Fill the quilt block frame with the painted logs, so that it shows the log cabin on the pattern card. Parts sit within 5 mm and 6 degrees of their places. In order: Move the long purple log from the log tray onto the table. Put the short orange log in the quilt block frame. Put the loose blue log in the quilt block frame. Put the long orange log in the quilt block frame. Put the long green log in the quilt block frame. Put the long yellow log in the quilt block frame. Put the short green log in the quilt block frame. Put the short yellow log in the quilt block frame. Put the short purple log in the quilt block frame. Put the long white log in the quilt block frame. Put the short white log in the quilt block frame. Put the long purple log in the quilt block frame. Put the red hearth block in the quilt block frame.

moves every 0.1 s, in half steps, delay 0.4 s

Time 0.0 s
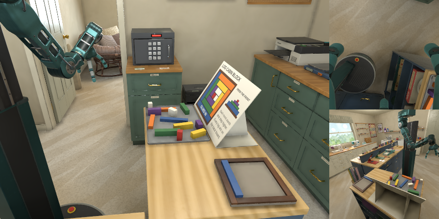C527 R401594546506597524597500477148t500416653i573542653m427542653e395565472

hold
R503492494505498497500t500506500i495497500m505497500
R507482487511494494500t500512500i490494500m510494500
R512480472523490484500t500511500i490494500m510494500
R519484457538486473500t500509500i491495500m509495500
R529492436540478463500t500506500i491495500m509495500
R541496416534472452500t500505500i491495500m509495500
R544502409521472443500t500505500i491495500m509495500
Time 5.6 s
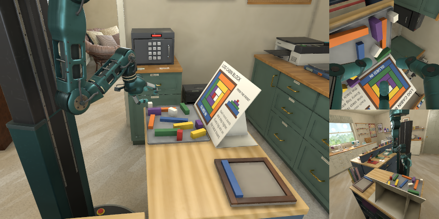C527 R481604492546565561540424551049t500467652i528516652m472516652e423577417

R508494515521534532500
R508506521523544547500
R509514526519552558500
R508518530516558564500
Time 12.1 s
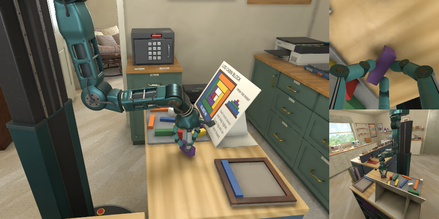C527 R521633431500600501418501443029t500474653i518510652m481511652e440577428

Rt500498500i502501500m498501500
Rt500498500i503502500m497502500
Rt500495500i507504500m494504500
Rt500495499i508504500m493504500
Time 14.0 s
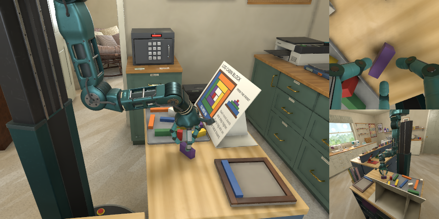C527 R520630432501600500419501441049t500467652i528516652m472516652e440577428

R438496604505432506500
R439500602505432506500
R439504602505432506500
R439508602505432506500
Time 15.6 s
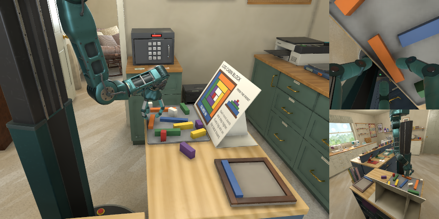C527 R482632494492600500544504410049t500467652i528516652m472516652e442577437

R499526497t500504500i496498500m504498500
R501526498t500504500
R500520500t500504500i496498500m504498500
R500512500t500504500i496498500m504498500
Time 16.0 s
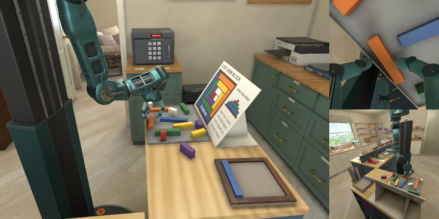C527 R482634494492600501544504410049t500467652i528516652m472516652e442577437

R500506500t500504500i496498500m504498500
Rt500504500i496498500m504498500
Rt500504500i501500500m504498500
Rt500505500m504498500
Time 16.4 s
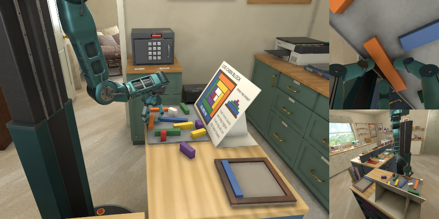C527 R482639493492600501544504410039t500472652i524514652m476514652e442577437

Rt500505500m499500500
Rt500501500i499499500m501500500
Rt500502499i493496498m505497498
hold
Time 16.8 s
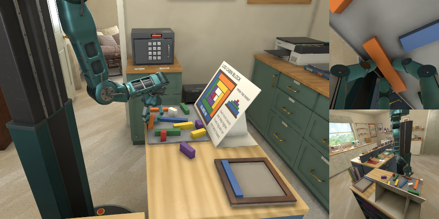C527 R482639493492600501544504410033t500476652i523513653m479512652e442577437

Rt500503499
hold
R500496500
R500480500m504499499
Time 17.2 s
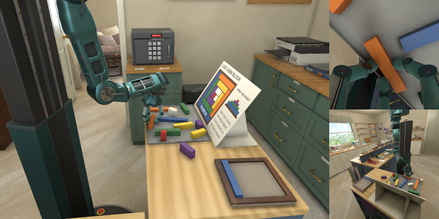C527 R482639493492600501544504410030t500479652i523513653m481511652e442577437

R504462495500502500500i494497498m503499499
R521448473500510500500i494497498m503499499
R541442448498518499500
R558440428498526499500m503500499
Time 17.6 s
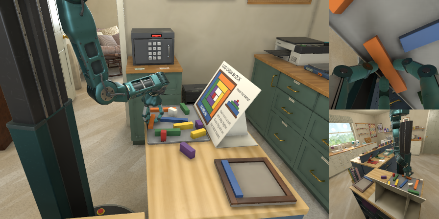C527 R482639493492600501544504410029t500480652i523513653m482510652e442577437

R565440418498530499500m503500499
R569442413499532497500m503500499
R572444411499532497500m503500499
R572446411499532497500m503500499
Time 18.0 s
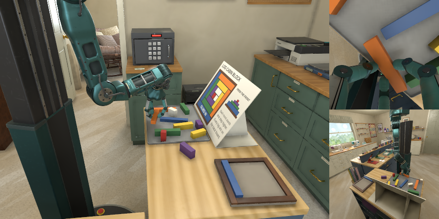C527 R488627486492600501535504407028t500480652i523513653m482510652e442577435

R572446409499532496500m503500499
R573448407497532495500t500501499m503500499
R572448409497532495500m503500499
R574450410499532497500m503501499
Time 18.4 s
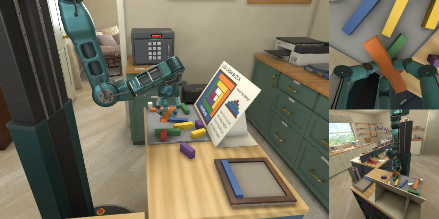C527 R503615467494600503512504401028t500480652i523513653m482510652e446576433

R575452408499532497500m503501500
R575452408498532499500m503501500
R573452407498534499500m503500499
R573454407500534500500i494497498m504500499
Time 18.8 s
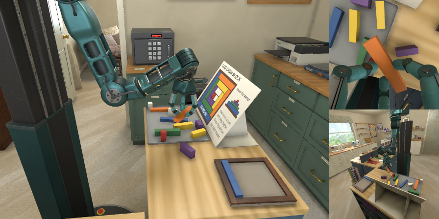C527 R519603447498600504488504401029t500480652i523513653m482510652e456574429

R573454407499534502500m504500499
R573454407499532502500m503501499
R575456408499532502500m503501499
R575458406499534502500m503501499
